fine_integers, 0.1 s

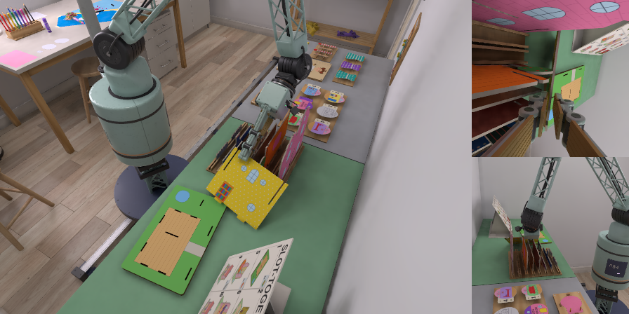R 233 -571 129, -74 -30 -61, -54 -28 79, 12. Base. Camera -133 -1080 790, 37 57 -73, 85 -52 2
23300,-57094,12900,19488,-12390,-6645,1204,0,0,0

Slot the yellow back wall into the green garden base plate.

23356,-57051,12926,19500,-12379,-6622,1200,12,8,-3
